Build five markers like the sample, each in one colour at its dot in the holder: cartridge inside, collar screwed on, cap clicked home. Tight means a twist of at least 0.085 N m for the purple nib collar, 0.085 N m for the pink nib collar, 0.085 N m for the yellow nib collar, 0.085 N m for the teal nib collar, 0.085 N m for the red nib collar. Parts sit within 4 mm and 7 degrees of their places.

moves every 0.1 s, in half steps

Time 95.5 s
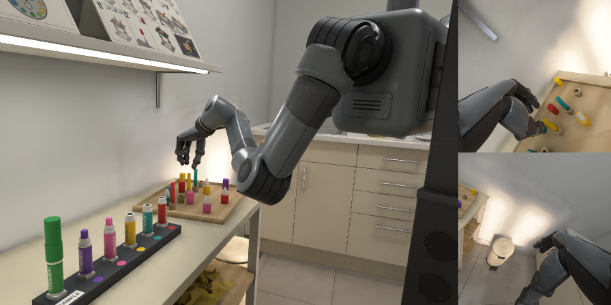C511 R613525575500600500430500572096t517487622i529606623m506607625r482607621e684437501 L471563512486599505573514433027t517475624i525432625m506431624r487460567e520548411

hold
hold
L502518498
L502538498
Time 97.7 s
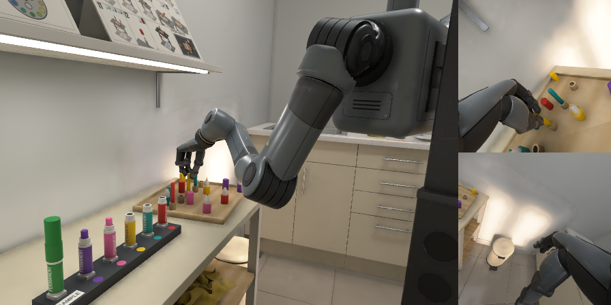C511 R613525575500600500430500572096t517487622i529606623m506607625r482607621e684437501 L471572511486599505573514433004t519465624i524445622m506445621r487460567e522549409

L500498500t501493498i500506498m500505497
L500484500m500505497
L500464500
L500442500
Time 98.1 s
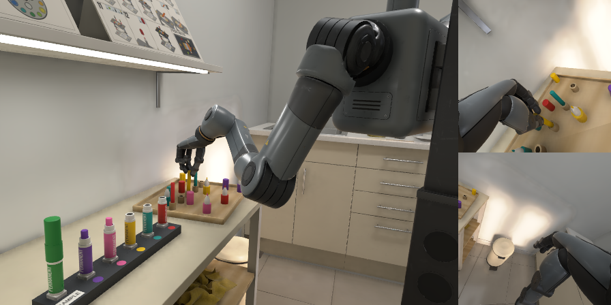C511 R613525575500600500430500572096t517487622i529606623m506607625r482607621e684437501 L472568511486599505573514433003t519466624i524446622m506446620r487460567e522549410

L498426496e479490513
L495428482e480490503
L492438463e485494487
L486452433500498498500
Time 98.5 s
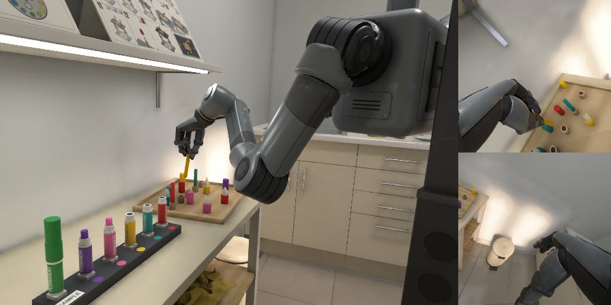C511 R613525575500600500430500572096t517487622i529606623m506607625r482607621e684437501 L471553507486599505573514433003t519466624i524447622m506446620r487460567e518547410

L482464409498500498500
L478476398496500498500
L479486394496500496500
L479490392
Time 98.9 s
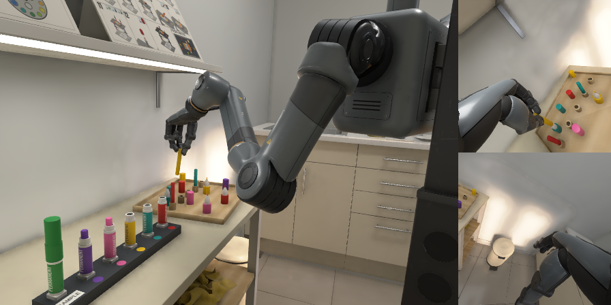C511 R613525575500600500430500572096t517487622i529606623m506607625r482607621e685437501 L466548486488599504574512433003t519466624i524447622m506446620r487460567e520547395

L477490392496500498500
L477490392496498496500
L477492392496498496500
L477492392496500496500
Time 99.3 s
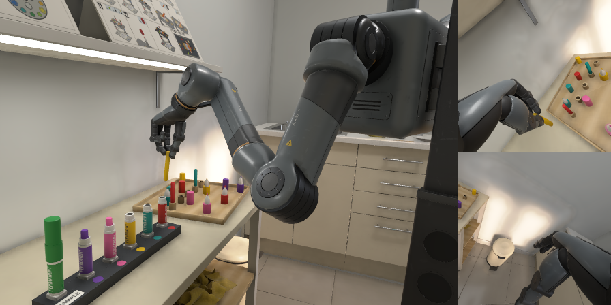C511 R613525575500600500430500572096t517487622i529606623m506607625r482607621e684437501 L461546462490599502574509433003t519466624i524447622m506446620r487460567e526545380

L479490392496500496500
L479490392496500498500
L477492392496500498500
L477494392496500498500
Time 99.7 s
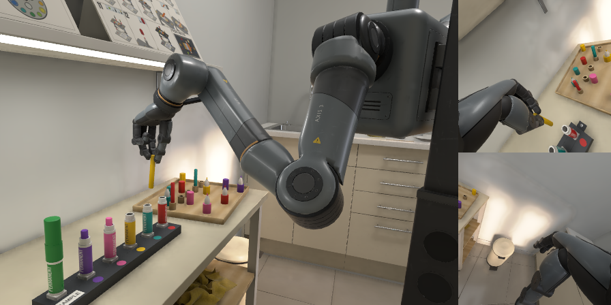C511 R613525575500600500430500572096t517487622i529606623m506607625r482607621e685437501 L456544438492600500574506433003t519466624i524447622m506447620r487460567e534542369

L479496394496500498500
L480504403
L483512417498498498500
L488520443498498498500
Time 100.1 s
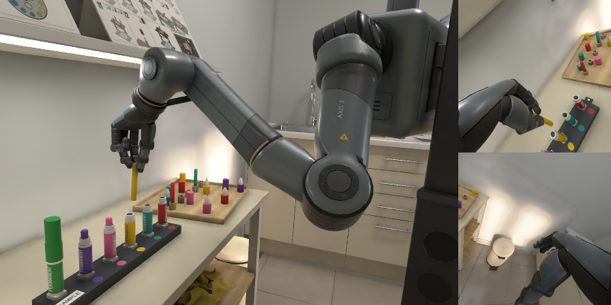C511 R613525575500600500430500572096t517487622i529606623m506607625r482607621e684437501 L453544419494600499574504433003t519466624i524447622m506447620r487460567e540540363

L494524472
L499516490
hold
L500500500
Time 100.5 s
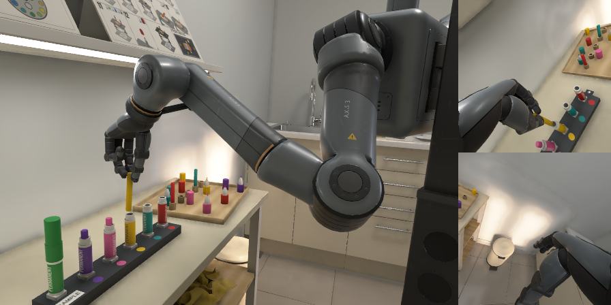C511 R613525575500600500430500572096t517487622i529606623m506607625r482607621e684437501 L451548413494600498574503433003t519466624i524447622m506447620r487460567e543540362

hold
hold
L496506504498500494500
L494510506499500488500
L496510504
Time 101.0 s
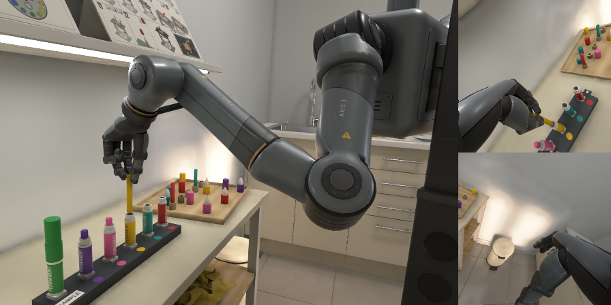C511 R613525575500600500430500572096t517487622i529606623m506607625r482607621e684437501 L451549414499600497574499433003t519466624i524447622m506447620r487460567e540540362

L500508500
L502508500
L502506500
L500504500
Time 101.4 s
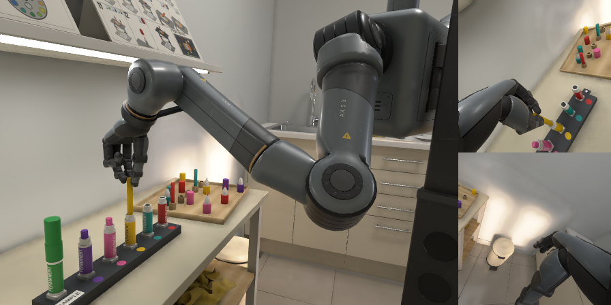C511 R613525575500600500430500572096t517487622i529606623m506607625r482607621e684437501 L451551414500600497574499433003t519466624i524447622m506447620r487460567e540540362

hold
hold
hold
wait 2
L500508500
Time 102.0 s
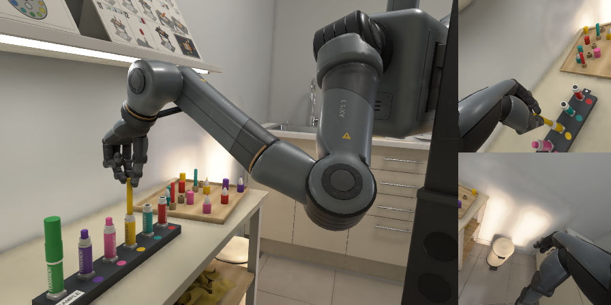C511 R613525575500600500430500572096t517487622i529606623m506607625r482607621e684437501 L451551414500600497574498433003t519466624i524447622m506447620r487460567e540540363

L500516500
L500526498
L500532498
L500538500
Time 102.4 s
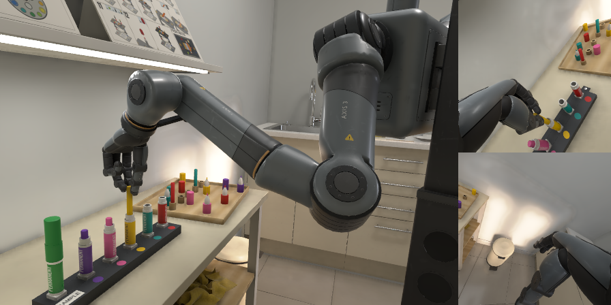C511 R613525575500600500430500572096t517487622i529606623m506607625r482607621e684437501 L451556413500600497574498433003t519466624i524447622m506447620r487460567e543540363

L500542502
L500538500
L500534500
L500524500
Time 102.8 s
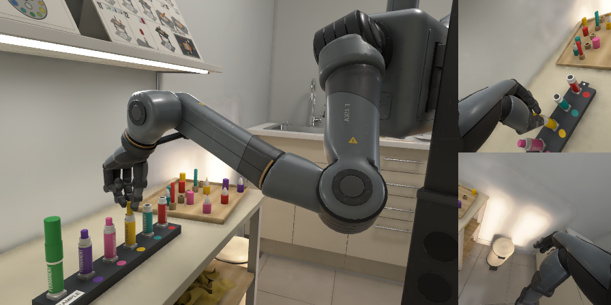C511 R613525575500600500430500572096t517487622i529606623m506607625r482607621e684437501 L451564414500600497574498433003t519466624i524447622m506447620r487460567e546542364

L502516500
L500508500
L500502500
hold
hold
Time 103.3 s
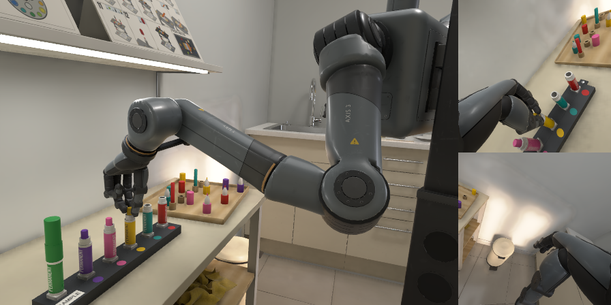C511 R613525575500600500430500572096t517487622i529606623m506607625r482607621e684437501 L451567414500600497574498433003t519466624i524447622m506447620r487460567e547542364

L500500500t500498499m500503499
Lt500499500i500501500m500501500
Lt501500500i500499500m500499500
Lt501500500i500498500m500498500
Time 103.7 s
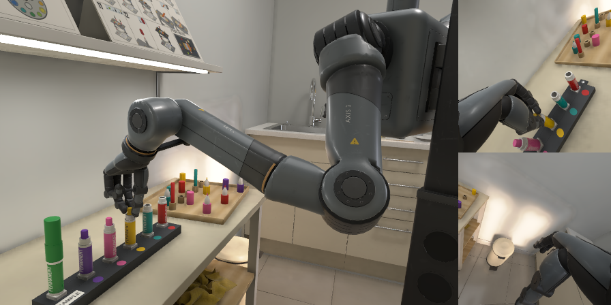C511 R613525575500600500430500572096t517487622i529606623m506607625r482607621e684437501 L451567414500600497574498433004t519468625i524447622m506447620r487460567e547542364

L500498500t500501500i500497500m500497500
L500494500t500502499i500497500m500497500
L500478500t499506499i501493501m500493501
L500460502t498508499i501490502m500489503
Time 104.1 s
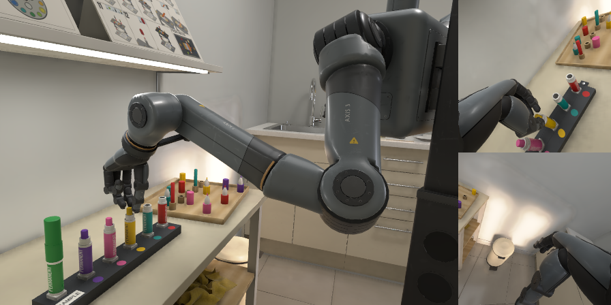C511 R613525575500600500430500572096t517487622i529606623m506607625r482607621e684437501 L451563414499600497574499433014t519471624i525440622m506440621r487460567e546542364

L503452514t498506500i501491502m500491504
L506450530i501494502
L512462557500500500500t499500500m500498502
L517476581502500502500m500498501
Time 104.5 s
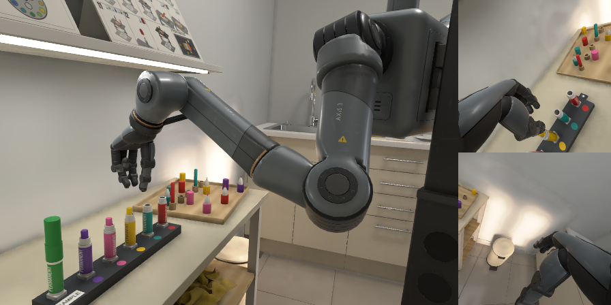C511 R613525575500600500430500572096t517487622i529606623m506607625r482607621e684437501 L453554423499600498574499433026t517476624i525432625m506433624r487460567e541541365

L522492598i500499500
L523504606502500502500
L523508608502500504500
L523510606504500504500e483520549
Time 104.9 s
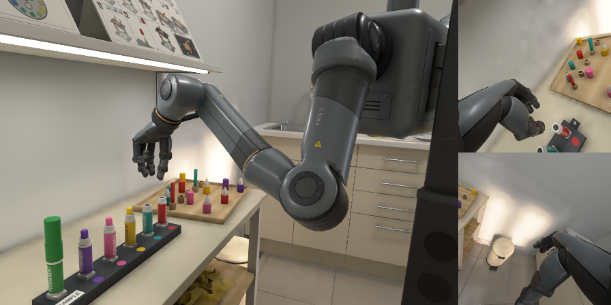C511 R613525575500600500430500572096t517487622i529606623m506607625r482607621e684437501 L458555446497600499575502433027t517475624i525432625m506432625r487460567e535545372

L525512606504500504500e483520553
L525512606504502504500e481518553
L523512608504502506500
L523510608504500506500
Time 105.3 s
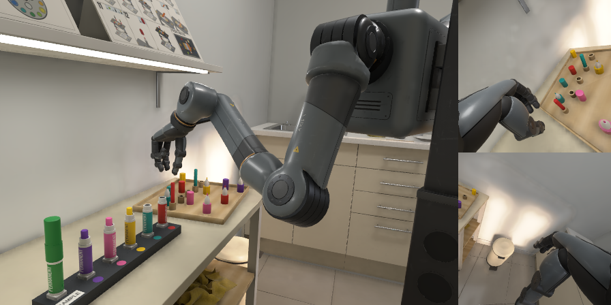C511 R613525575500600500430500572096t517487622i529606623m506607625r482607621e684437501 L463557470493600501574506433027t517475624i525432625m506432625r487460567e531549384

L523510606504500504500
L523512606504500504500
L523512606504500504500
L523510606504500504500
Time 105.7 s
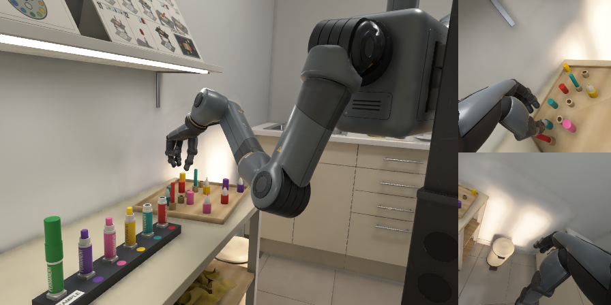C511 R613525575500600500430500572096t517487622i529606623m506607625r482607621e684437501 L468560493490599503574510434027t517475624i525432625m506432625r487460567e527551399

L523510606502500504500
L523512606502502504500
L524510602504502504500
L522510596
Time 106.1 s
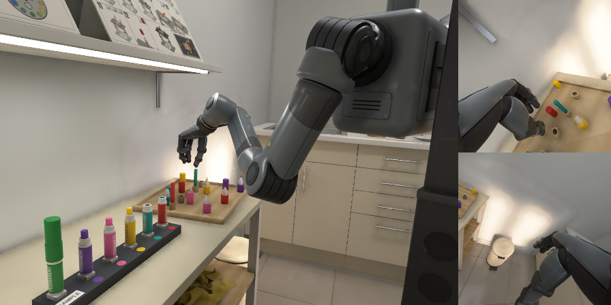C511 R613525575500600500430500572096t517487622i529606623m506607625r482607621e684437501 L473562516487599504573512433027t517475624i525432625m506432625r487460567e524550416

L517508577502500502500e481484549
L513504555502500502500e470482526
L504502526e481488511
Le496498502
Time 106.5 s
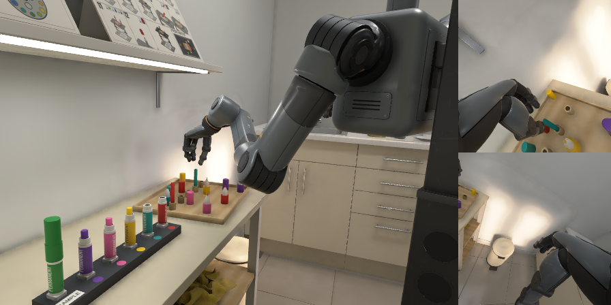C511 R613525575500600500430500572096t517487622i529606623m506607625r482607621e684437501 L475563526486599505573513433027t517475624i525432625m506432625r487460567e520546424

hold
hold
hold
hold
L500520498
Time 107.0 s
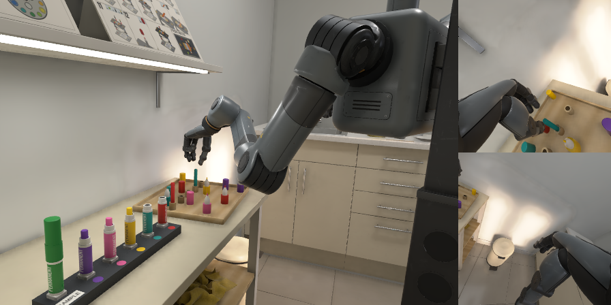C511 R613525575500600500430500572096t517487622i529606623m506607625r482607621e684437501 L475563526486599505573514433027t517475624i525432625m506432625r487460567e520547424

L502538498
L502544500
L500538500
L500522500
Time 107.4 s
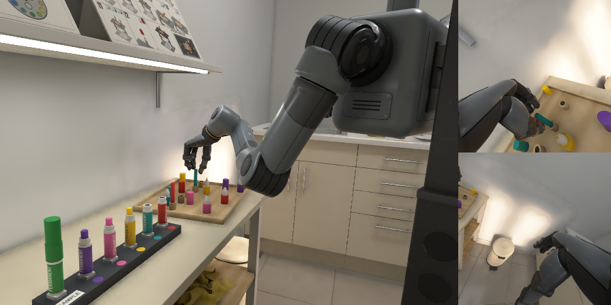C511 R613525575500600500430500572096t517487622i529606623m506607625r482607621e684437501 L476571526486599505573513433027t517475624i525432625m506432625r487460567e522548422

hold
L500500500
hold
Lt501493500i500503500m500503500
Lt501495501i500506499m500506498
Lt501495501
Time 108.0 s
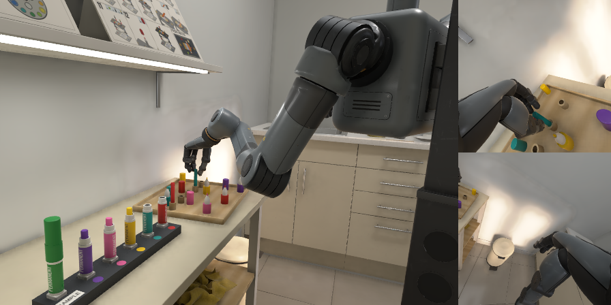C511 R613525575500600500430500572096t517487622i529606623m506607625r482607621e684437501 L476572526486599505573514433020t518471624i525434625m506434624r487460567e522548422

Lt501493500i499506499m500506498
Lt501493499i500505499m500505498
Li500505498m500505498
Li500505498m500505498
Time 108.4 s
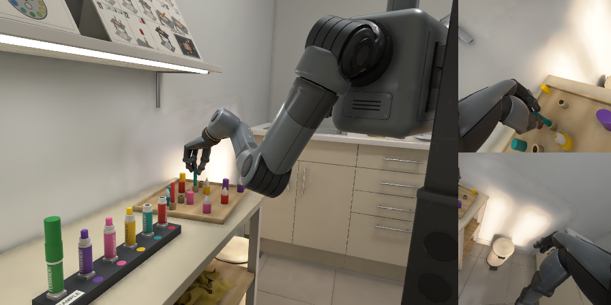C511 R613525575500600500430500572096t517487622i529606623m506607625r482607621e684437501 L476572526486599505573514433007t519464624i525441623m506441622r487460567e522548422

Lt500498500i500505499m500504499
Lt500496499m500504499
Lt501494499m500504499
Lt501493498i500505498m500505498
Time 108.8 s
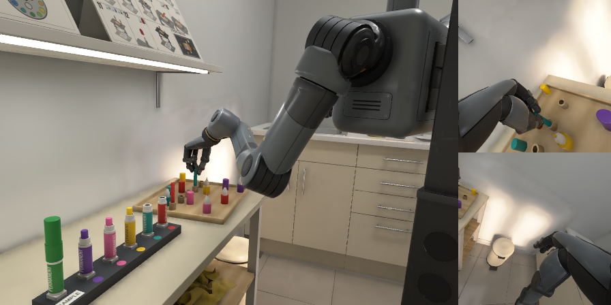C511 R613525575500600500430500572096t517487622i529606623m506607625r482607621e684437501 L476572526486599505573514433004t519465624i524444623m506444621r487460567e522548422

Lt501493498i500506498
Lm500505497
L500496500t501492498i500506498m500505497
L500482500
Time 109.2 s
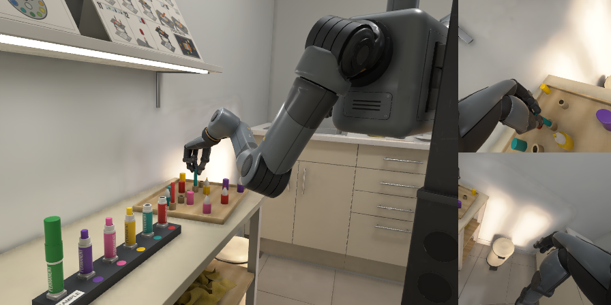C511 R613525575500600500430500572096t517487622i529606623m506607625r482607621e684437501 L476572526487599505573513433003t519465624i524446622m506445621r487460567e522548422

L500466500
L500446500
L498432496
L497434482
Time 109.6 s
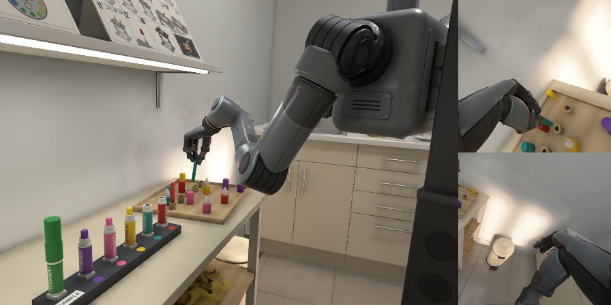C511 R613525575500600500430500572096t517487622i529606623m506607625r482607621e684437501 L475563526486599505573514433003t519465624i524446622m506446620r487460567e521547424

L492444461e485496481
L488458435498502500500
L483468415498504498500
L480480401498504496500
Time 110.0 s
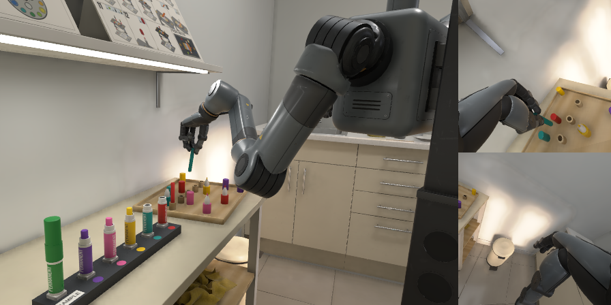C511 R613525575500600500430500572096t517487622i529606623m506607625r482607621e684437501 L473551513487599505572513432003t519465624i524446622m506446620r487460567e519547416

L481490397498504498500
L481494397496506498500
L480494399496506496500
L479496396496506496500
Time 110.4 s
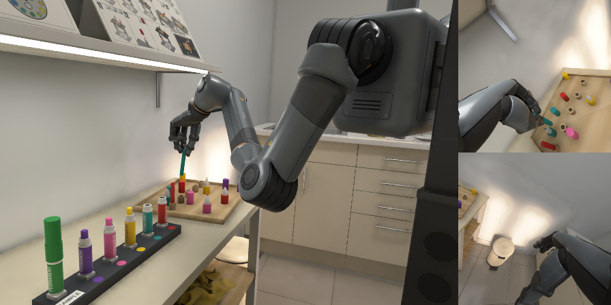C511 R613525575500600500430500572096t517487622i529606623m506607625r482607621e684437501 L469549493488599504570511430003t519465625i524446622m506446620r487460567e521548399

L481496395496506498500
L481496397496506498500
L481494397496506496500
L481494397496506496500
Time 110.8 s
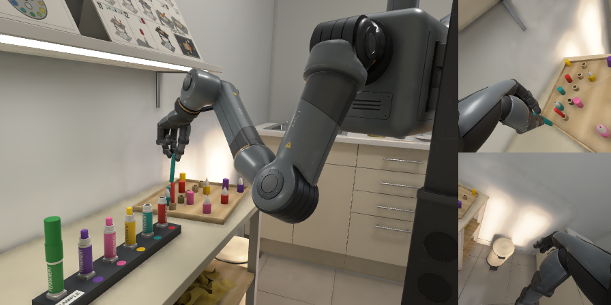C511 R613525575500600500430500572096t517487622i529606623m506607625r482607621e684437501 L465549470491600503567508426002t519465625i524446622m506446620r487460567e527547383

L481496397496506498500
L481496397496506498500
L481496397496506498500
L480496403496504498500
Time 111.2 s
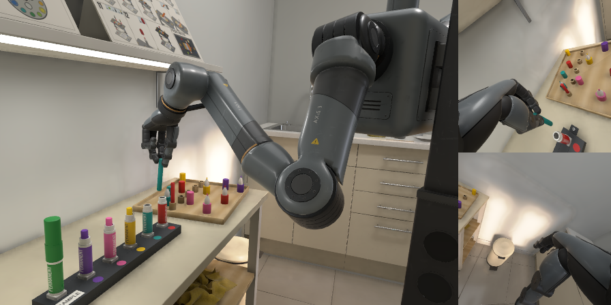C511 R613525575500600500430500572096t517487622i529606623m506607625r482607621e685437501 L460547444493600500563505422002t519465625i524446622m506446620r487460567e534543370

L482498411496502498500
L487502429498502498500
L491504449
L496504474
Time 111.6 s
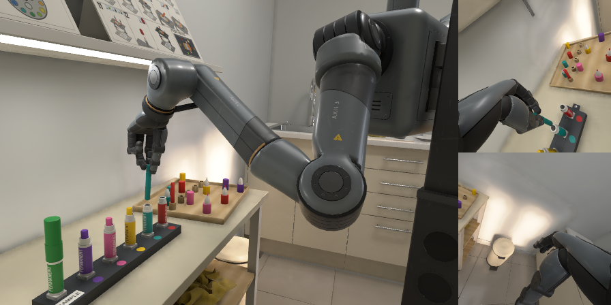C511 R613525575500600500430500572096t517487622i529606623m506607625r482607621e684437501 L457547428494600500561503421002t519465625i524446622m506446620r487460567e539541364

L499502492498500500500
hold
hold
hold
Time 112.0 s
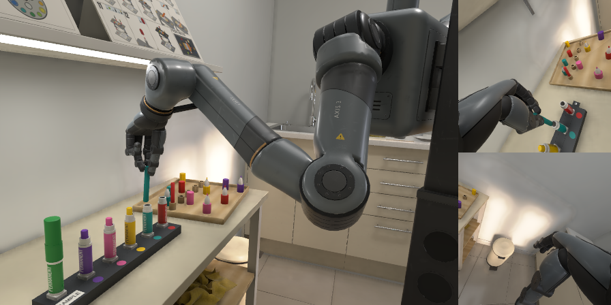C511 R613525575500600500430500572096t517487622i529606623m506607625r482607621e684437501 L457548427494600499561503421002t519465625i524446622m506446620r487460567e540540364

L498502502500500498500
L498504504498500494500
L498508504497500492500
L496510504497500492500
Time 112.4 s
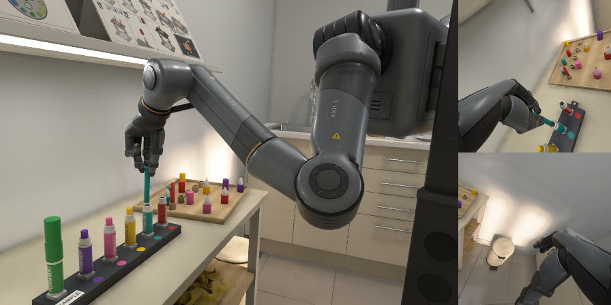C511 R613525575500600500430500572096t517487622i529606623m506607625r482607621e684437501 L457549428498600497561499421002t519465625i524446622m506446620r487460567e537540364

L498508504498500494500
L500508502
L500508500
L500508498
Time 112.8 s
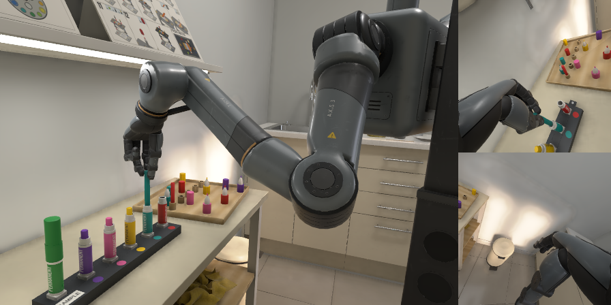C511 R613525575500600500430500572096t517487622i529606623m506607625r482607621e684437501 L456550428500600497561497421002t519465625i524446622m506446620r487460567e536540365

hold
hold
hold
L502506500
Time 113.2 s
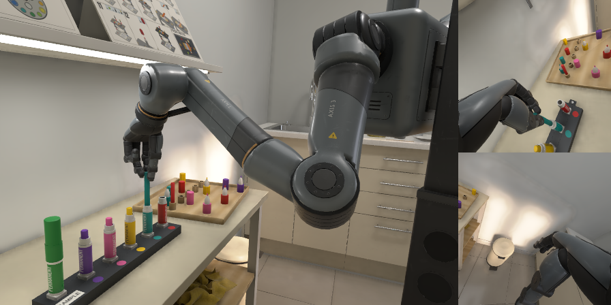C511 R613525575500600500430500572096t517487622i529606623m506607625r482607621e684437501 L456551428500600497561497421002t519465625i524446622m506446620r487460567e537540365

L502516500
L500524500
L500532500500500502500
L502540500
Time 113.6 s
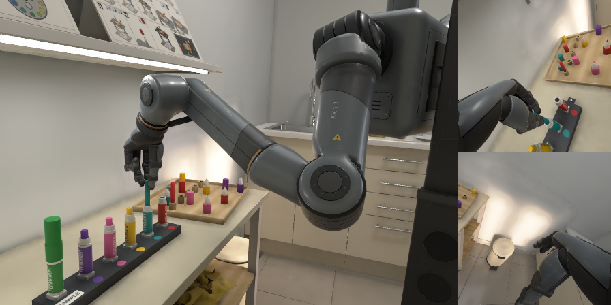C511 R613525575500600500430500572096t517487622i529606623m506607625r482607621e684437501 L457556428500600497561498421002t519465625i524446622m506446620r487460567e539541365

L502544500
L500538500
L500532500
L500524500
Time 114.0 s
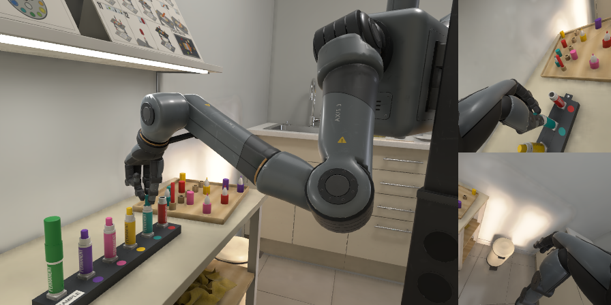C511 R613525575500600500430500572096t517487622i529606623m506607625r482607621e684437501 L457565428500600497561498421002t519465625i524446622m506446620r487460567e543542365

L500516500
L500508500
hold
L500502500t500497499m500504499
Lt500495498
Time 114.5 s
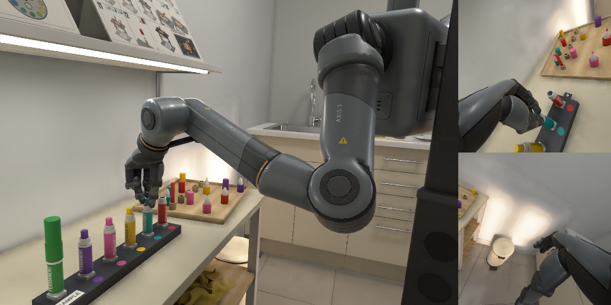C511 R613525575500600500430500572096t517487622i529606623m506607625r482607621e684436501 L457567428499600497561498421003t519466625i524447622m506447620r487460567e543542365

Lt500495498i500504498m500503499
Lt500497500i500501500m500500499
L500502500t500499500i500498500m500498500
Lt501500500i500497501m500497500
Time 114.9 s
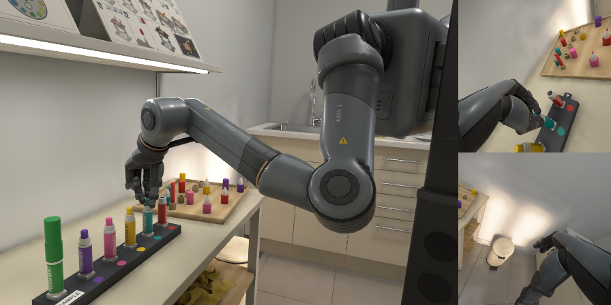C511 R613525575500600500430500572096t517487622i529606623m506607625r482607621e684436501 L457567428499600497561498421004t519467625i524447622m506447620r487460567e543542365

Lt500501499i500497500m500497500
L500500500t500502500i500496501m500497501
L500496500t500506499i501491501m500493501
L500478500t499508500i501484503m500489503
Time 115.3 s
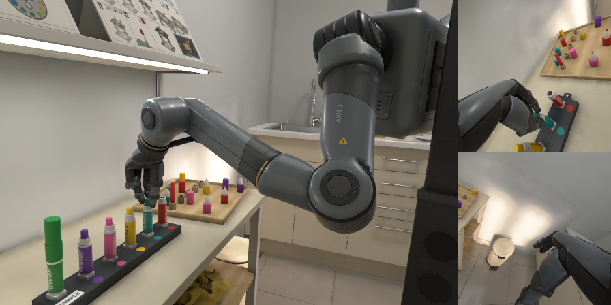C511 R613525575500600500430500572096t517487622i529606623m506607625r482607621e684437501 L457567428500600497561498421011t519470624i525442622m506442621r487460567e543542365

L500460502t498506499i501488502m500490503
L501452514i500495502
L504454530500498502500
L506466557502498504500t499500500i500501500m500499501
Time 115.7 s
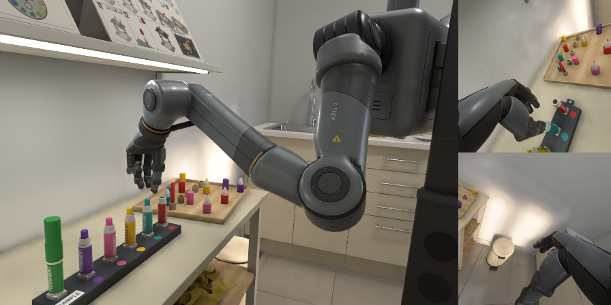C511 R613525575500600500430500572096t517487622i529606623m506607625r482607621e684437501 L457557432499600497562498421027t518475623i525431625m506432624r487460567e539541366

L509486579504496504500e476518537
L510502597506496506500
L511514605507496508500
L513520607507494510500
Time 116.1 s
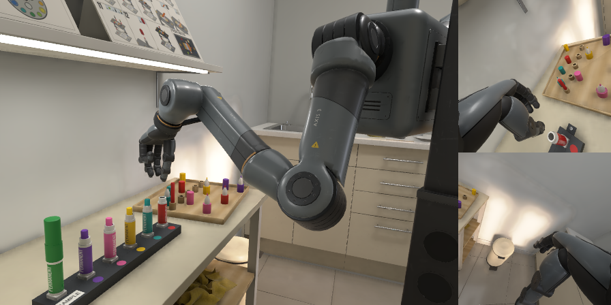C511 R613525575500600500430500572096t517487622i529606623m506607625r482607621e684437501 L459557452494600500564504423027t517476624i525432624m506431624r487460567e534546374

L513522605507494510500
L512520601505494508500
L512520595505496508500
L509518577504498506500
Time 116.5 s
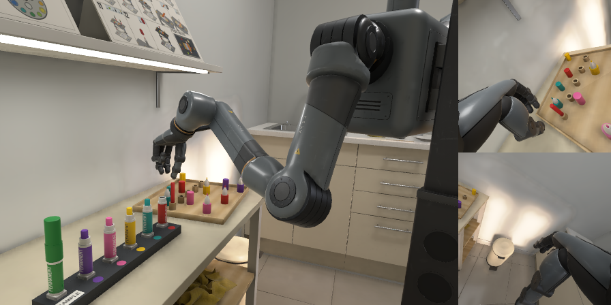C511 R613525575500600500430500572096t517487622i529606623m506607625r482607621e684437501 L462561474488599504567511427027t517475624i525432624m506431624r487460567e532550387

L507512555
L504506528502500502500
hold
hold
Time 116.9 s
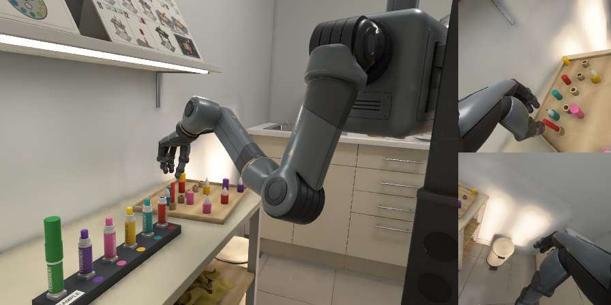C511 R613525575500600500430500572096t517487622i529606623m506607625r482607621e684437501 L463563482486599505567513427027t517475624i525432624m506431624r487460567e531551392

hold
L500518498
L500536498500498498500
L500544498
